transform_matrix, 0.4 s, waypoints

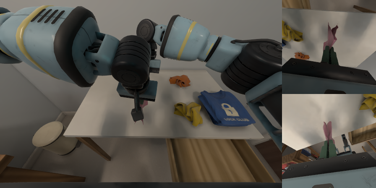R 524 -15 1007, -33 7 -94, -19 -98 0, 4. L 441 4 1007, 32 -7 -94, 19 98 -1, 3. Base. Head 0 46. Camera 202 1 1292, 70 0 -72, 0 -100 0
right matrix: 0.926 -0.192 -0.326 0.524 -0.180 -0.981 0.066 -0.015 -0.332 -0.003 -0.943 1.007; gripper: 0.004
left matrix: -0.927 0.190 0.323 0.441 0.178 0.982 -0.068 0.004 -0.330 -0.006 -0.944 1.007; gripper: 0.003
base: 0.000 0.000 0.000
head: 0.000 0.801

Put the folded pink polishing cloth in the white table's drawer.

right matrix: 0.741 -0.620 -0.259 0.507 -0.583 -0.785 0.210 -0.126 -0.333 -0.005 -0.943 1.036; gripper: 0.006
left matrix: -0.751 0.609 0.257 0.439 0.570 0.793 -0.215 -0.073 -0.335 -0.015 -0.942 1.035; gripper: 0.005
head: -0.001 0.801
